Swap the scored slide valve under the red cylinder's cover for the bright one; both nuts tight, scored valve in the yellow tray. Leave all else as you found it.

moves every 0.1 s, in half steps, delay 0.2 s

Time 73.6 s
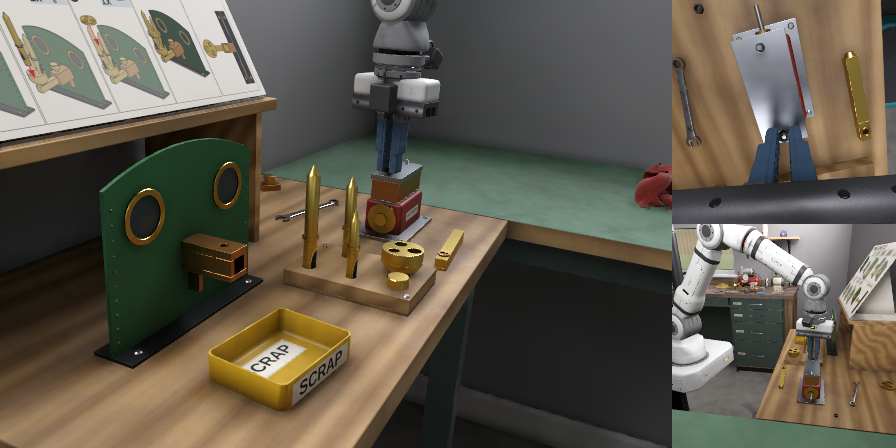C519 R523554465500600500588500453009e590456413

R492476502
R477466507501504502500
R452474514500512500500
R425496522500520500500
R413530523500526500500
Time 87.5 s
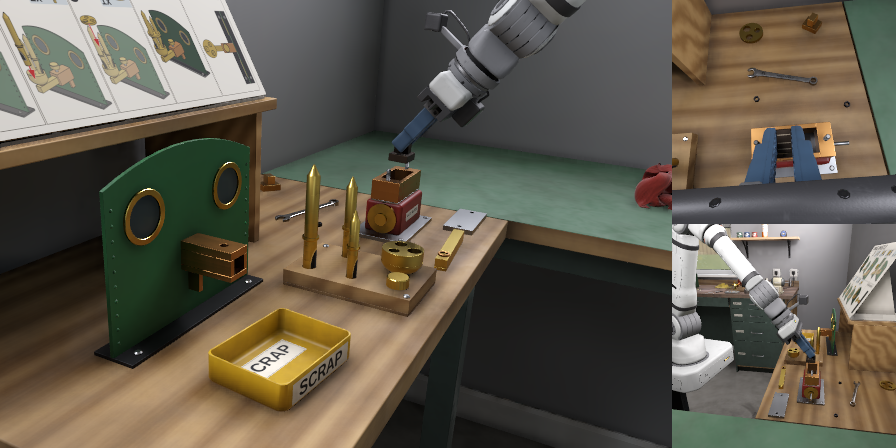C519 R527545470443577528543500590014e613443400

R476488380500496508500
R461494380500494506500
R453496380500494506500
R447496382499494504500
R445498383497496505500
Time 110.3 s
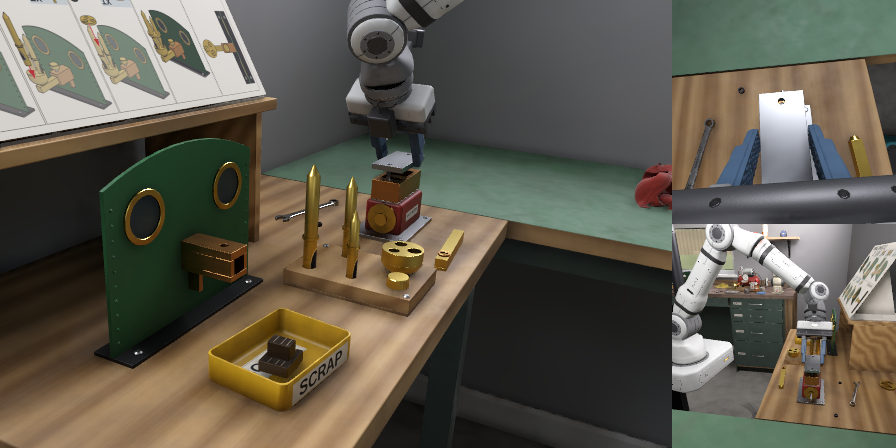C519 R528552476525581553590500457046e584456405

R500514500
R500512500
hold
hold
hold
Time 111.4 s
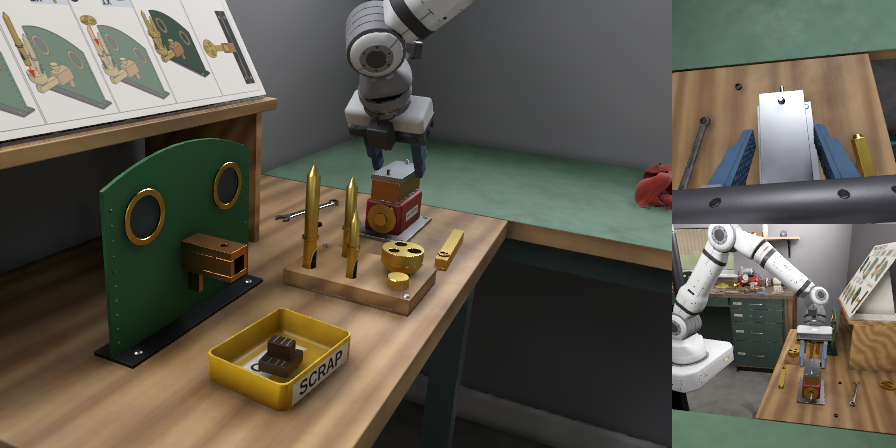C519 R528556475525581553590500457056e582458406

R505448511492498502500
R518448541481494506500
R530470568469492509500
R525506588460488512500
R506536588454486515500
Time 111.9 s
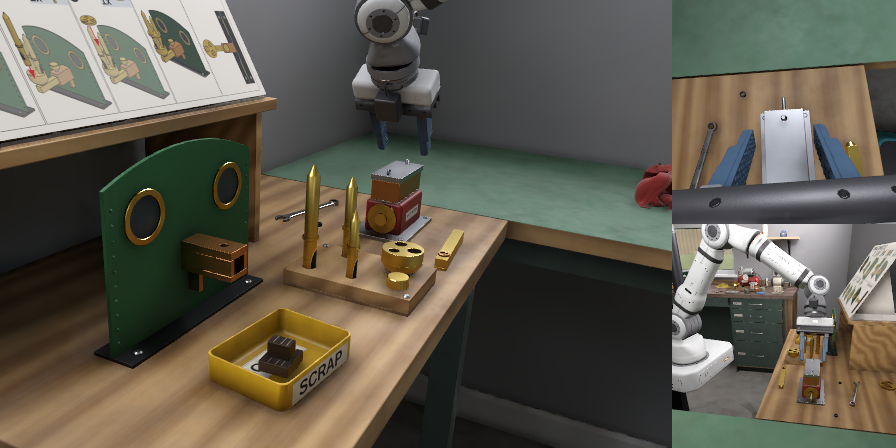C519 R530548480522586547592499460056e587455407

R482560576454484515500
R467570566457484517500
R462568550465486514500
R464560542473490514500
R470550532482492509500
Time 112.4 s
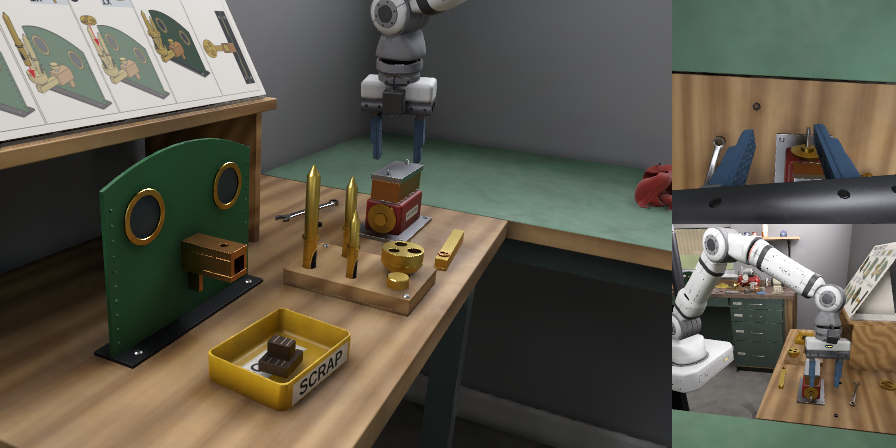C519 R528559500507599513596497472056e586466427

R474540524488494508500
R485524515
R495508506
hold
R499498498
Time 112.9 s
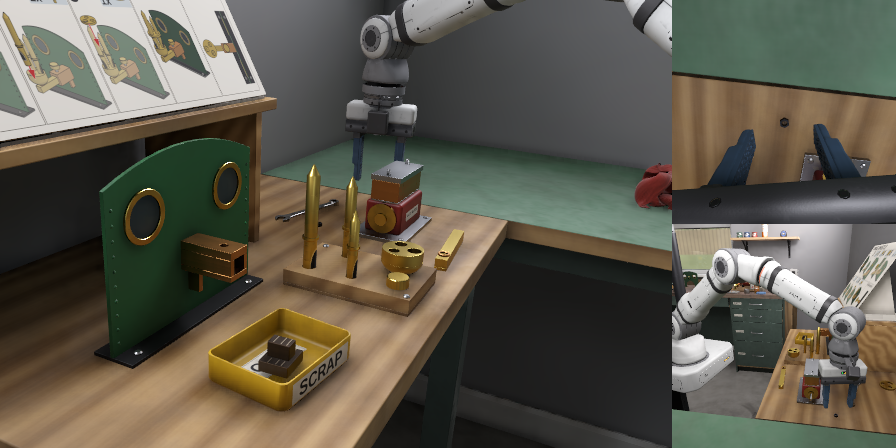C519 R522569507500600500597500477056e580480439

hold
R500510500500500500463
R499528498500502500500
R499540498500504500500
R499540498
R500530500
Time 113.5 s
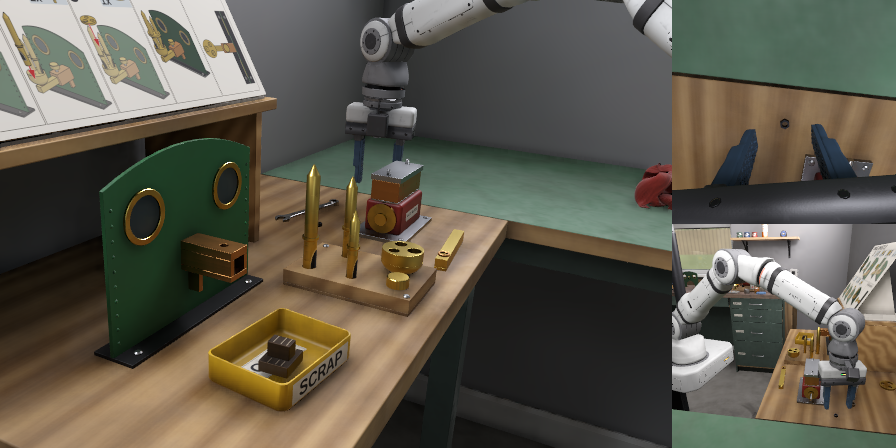C519 R522572506500600500597500477047e580481440

R500520500
R500510500
hold
hold
hold
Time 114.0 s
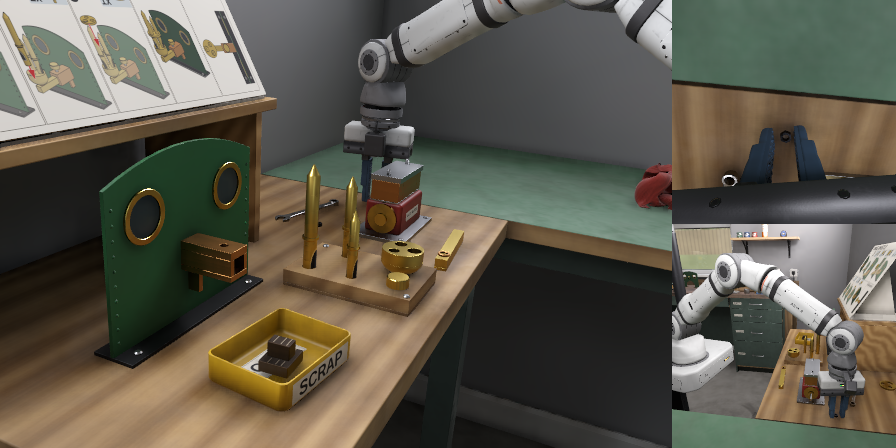C519 R522579506500600500597500475019e579484441

R500498500500500500481
hold
hold
R502500499
hold
hold
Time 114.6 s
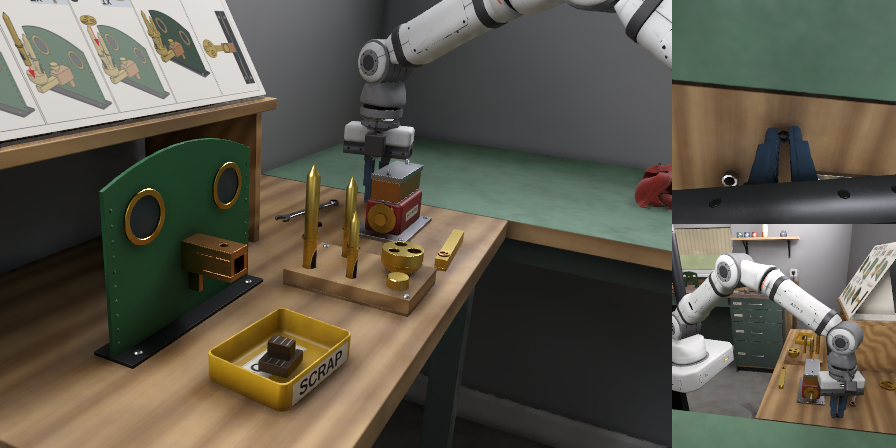C519 R522579506500600500597500475010e579484441

R500496500
R500488500
R499468498500496500500
R503442495500486500500
R506414486500472500500
R513394471498458501500
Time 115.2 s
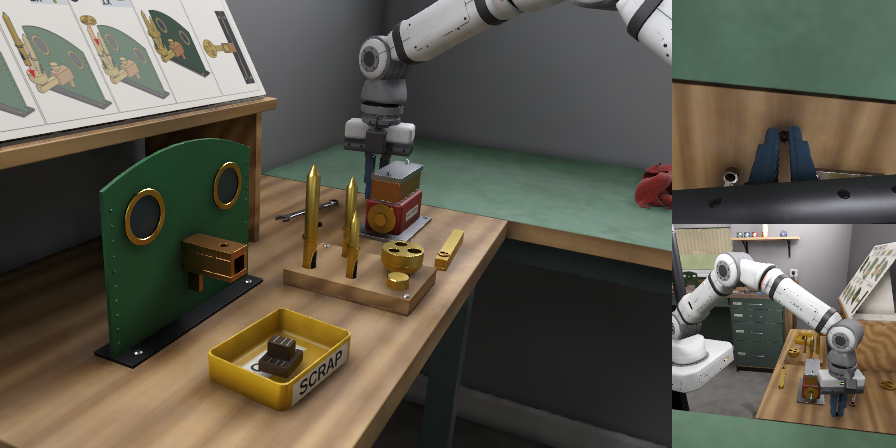C519 R522576506500600500597500476009e579483440

R521394450498450501500
R529410433500448500500
R532440424499454498500
R533470426499464498500
R526498438498476499500
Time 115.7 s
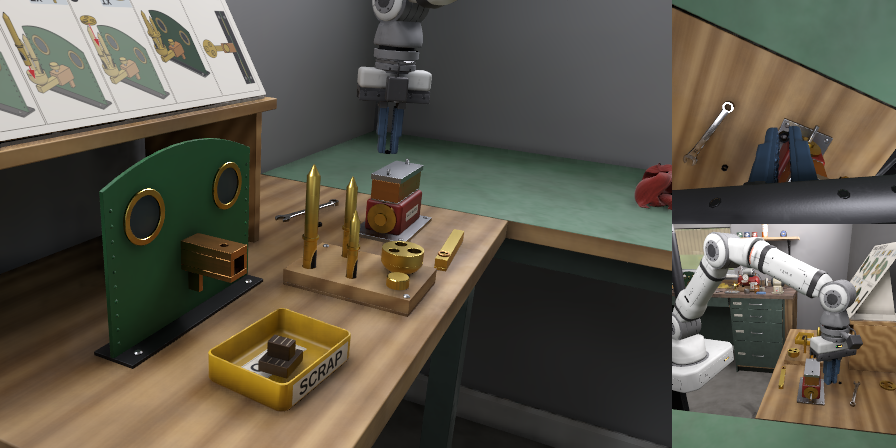C519 R526553497500600500599500511009e586468430

R517516458498486501500
R508520479
R504514493
hold
hold
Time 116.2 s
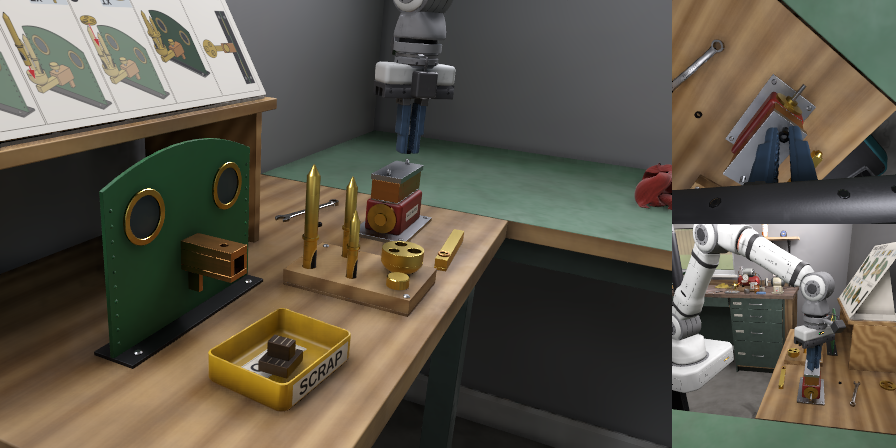C519 R532552484500600499595500530009e592459421

hold
R500504500
R499508498502498499500
R499512498
R500510500
R500508500
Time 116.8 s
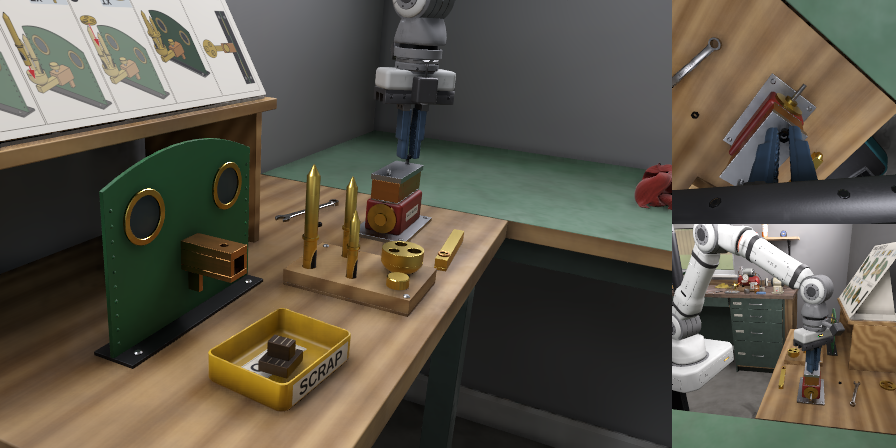C519 R532553484500600500595500531009e592459421

R500504500
hold
R500504500500508500500
R500504500500550500500
R500504500500594500500
R500504500500620500500
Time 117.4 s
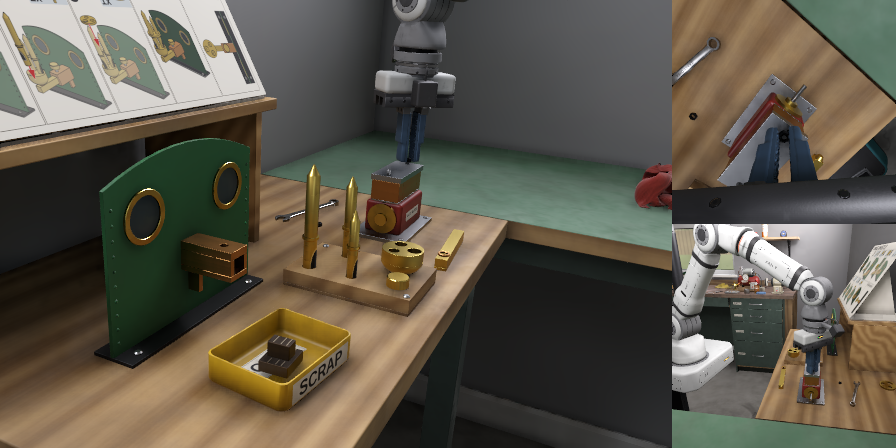C519 R532554484500600500596500530009e592459421

R500504500500626500500
R500504500500626500500
R500504500500626500500
R500504500500626500500
R500504500500628500500
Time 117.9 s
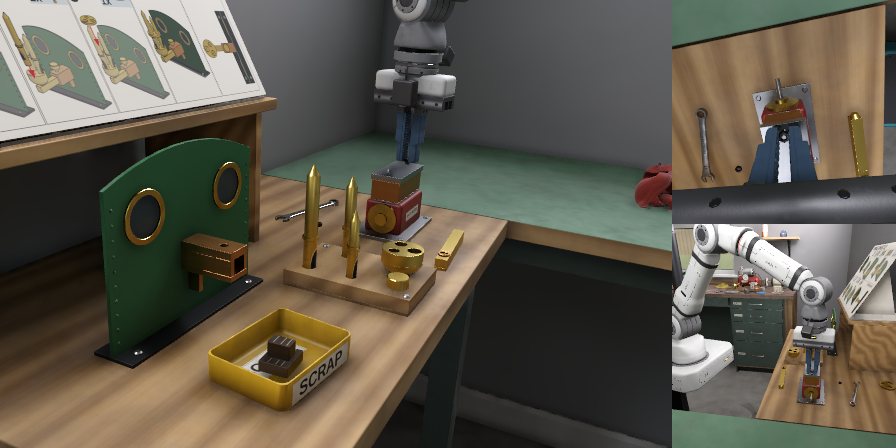C519 R532554484500600500580500440009e592459421

R500504500500628500500
R500504500500626500500
R500504500500626500500
R500504500500626500500
R500504500500628500500
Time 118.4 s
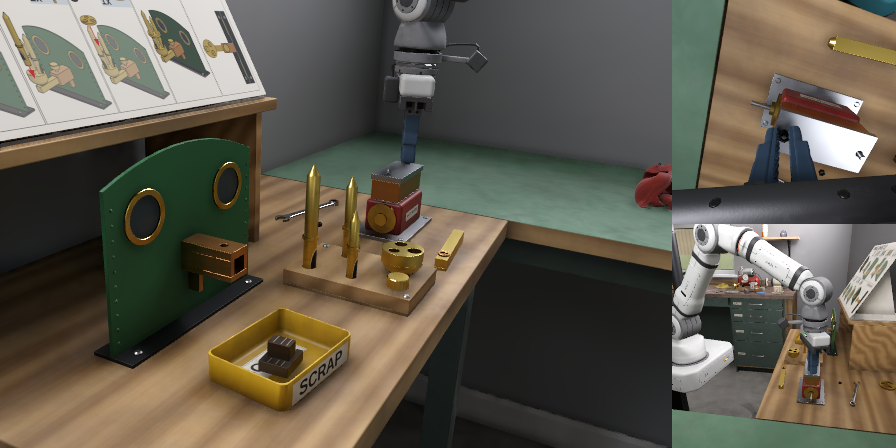C519 R532554484500600500484500401009e592459421

R500504500500628500500
R500504500500626500500
R500504500500626500500
R500504500500626500500
R500504500500628500500
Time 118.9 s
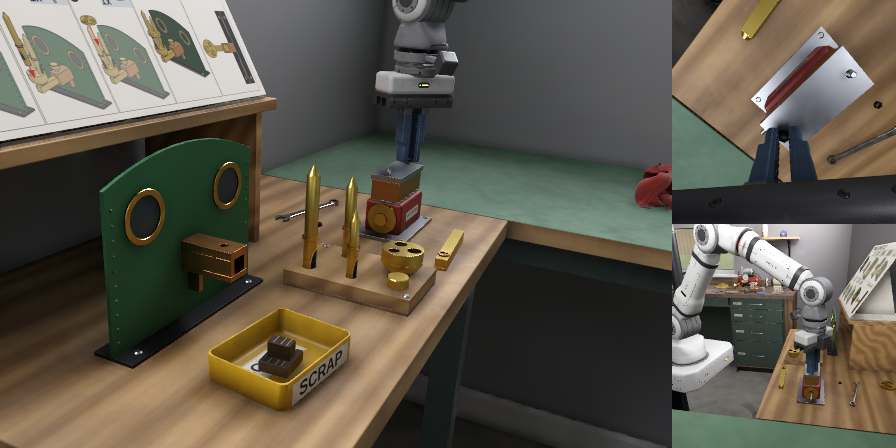C519 R532554484500600500405500468009e592459421

R500504500500628500500
R500504500500626500500
R500504500500626500500
R500504500500626500500
R500504500500628500500
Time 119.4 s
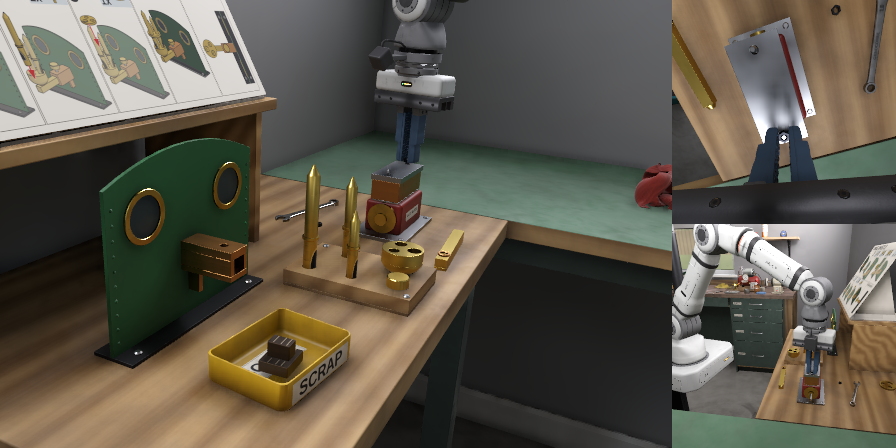C519 R532554484500600500428500569009e592459422

R500504500500628500500
R500504500500626500500
R500504500500618500500
R500504500500578500500
R500504500500534500500
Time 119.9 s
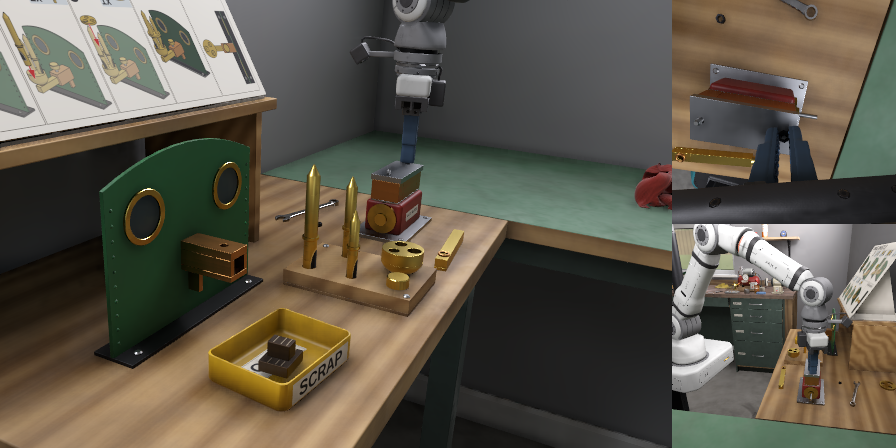C519 R532554484500600500527500596009e592459422

hold
hold
R500504500500500500510
R500504500500500500507
hold
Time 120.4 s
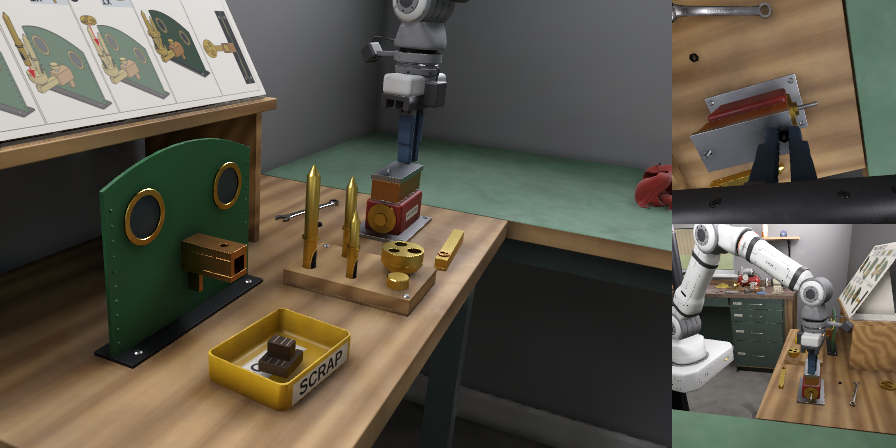C519 R532554484500600500558500581009e592459422

hold
R500498500500492500500
R500498500500452500500
R500500500500408500500
R500500500500382500500
